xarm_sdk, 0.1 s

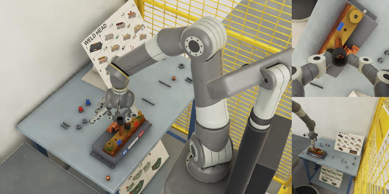R 461 -86 191, 4 2 -100, 93 36 5, 22, tips 0 -25 175, 30 108 170, 0 20 178, -30 96 176. Camera -69 748 1446, 29 -59 -75, -89 -45 0
arm.set_servo_cartesian([460.6, -85.8, 191.0, 177.4, -0.3, 111.0])
arm.set_gripper_position(123)
arm.move_thumb(0.0, -24.9, 175.5)
arm.move_index(30.3, 108.3, 170.1)
arm.move_middle(0.0, 20.5, 177.8)
arm.move_ring(-30.3, 95.6, 175.7)

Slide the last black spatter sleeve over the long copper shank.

arm.set_servo_cartesian([460.2, -84.9, 185.9, 177.3, -0.2, 111.0])
arm.set_gripper_position(42)
arm.move_thumb(0.0, -15.2, 172.5)
arm.move_index(30.3, 108.3, 170.3)
arm.move_middle(0.0, 6.3, 172.8)
arm.move_ring(-30.3, 95.3, 175.8)
